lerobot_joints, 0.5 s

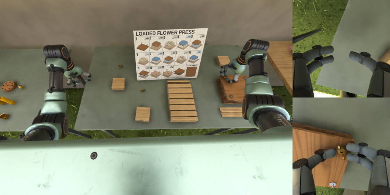R joints 36 33 55 26 -96 -31, 552 -526 61, 0 0 -100, 98 22 0, 21, tips 0 -20 130, 12 18 131, -12 18 131. L joints 25 21 83 20 -109 108, 534 376 73, 0 0 -100, 35 -94 0, 30, tips 0 24 130, 12 -23 131, -12 -23 131. Torso joints 742. Base. Camera 117 -3 682, 45 -1 -89, -3 -100 0
{"right_j1.pos": 36.4, "right_j2.pos": 33.1, "right_j3.pos": 54.9, "right_j4.pos": 26.1, "right_j5.pos": -95.6, "right_j6.pos": -30.8, "right_grip.pos": 17, "right_thumb_x.pos": 0.0, "right_thumb_y.pos": -19.8, "right_thumb_z.pos": 129.8, "right_index_x.pos": 11.5, "right_index_y.pos": 18.1, "right_index_z.pos": 130.6, "right_middle_x.pos": -11.5, "right_middle_y.pos": 18.2, "right_middle_z.pos": 130.6, "left_j1.pos": 25.1, "left_j2.pos": 21.1, "left_j3.pos": 83.3, "left_j4.pos": 20.3, "left_j5.pos": -108.7, "left_j6.pos": 107.9, "left_grip.pos": 24, "left_thumb_x.pos": 0.0, "left_thumb_y.pos": 24.5, "left_thumb_z.pos": 129.7, "left_index_x.pos": 11.5, "left_index_y.pos": -22.8, "left_index_z.pos": 130.8, "left_middle_x.pos": -11.5, "left_middle_y.pos": -22.6, "left_middle_z.pos": 130.7, "t1.pos": 741.7, "forward.pos": 0.0, "left.pos": 0.0, "turn_left.pos": 0.0}

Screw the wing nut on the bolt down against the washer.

{"right_j1.pos": 36.7, "right_j2.pos": 33.0, "right_j3.pos": 54.6, "right_j4.pos": 26.0, "right_j5.pos": -95.7, "right_j6.pos": -29.4, "right_grip.pos": 6, "right_thumb_x.pos": 0.0, "right_thumb_y.pos": -12.8, "right_thumb_z.pos": 129.8, "right_index_x.pos": 11.5, "right_index_y.pos": 10.1, "right_index_z.pos": 130.7, "right_middle_x.pos": -11.5, "right_middle_y.pos": 10.2, "right_middle_z.pos": 130.6, "left_j1.pos": 25.1, "left_j2.pos": 21.1, "left_j3.pos": 83.3, "left_j4.pos": 20.3, "left_j5.pos": -108.7, "left_j6.pos": 107.9, "left_grip.pos": 24, "left_thumb_x.pos": 0.0, "left_thumb_y.pos": 25.0, "left_thumb_z.pos": 129.6, "left_index_x.pos": 11.5, "left_index_y.pos": -23.3, "left_index_z.pos": 130.7, "left_middle_x.pos": -11.5, "left_middle_y.pos": -22.7, "left_middle_z.pos": 130.7, "t1.pos": 741.7, "forward.pos": -0.1, "left.pos": -0.2, "turn_left.pos": 0.0}
